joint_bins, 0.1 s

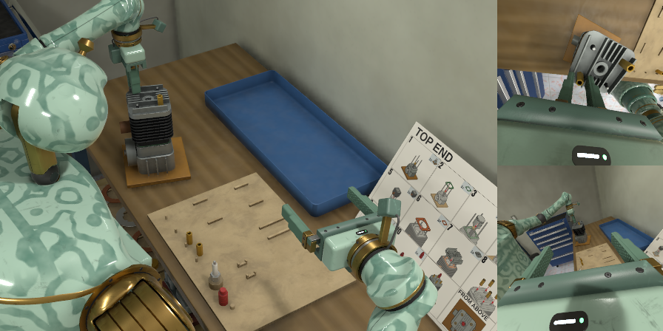R joints 25 51 5 122 -76 73 -57, 423 -200 389, 24 97 -7, 97 -24 -9, 110. L joints 73 64 -46 76 125 -136 -139, 502 511 227, 0 0 -100, -28 -96 0, 22. Torso joints 310. Base. Camera -153 -722 1109, 49 60 -64, 77 -64 -1

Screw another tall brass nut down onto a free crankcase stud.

128 128 128 128 128 128 128 255 129 129 126 128 127 131 139 64 128 128 128 128
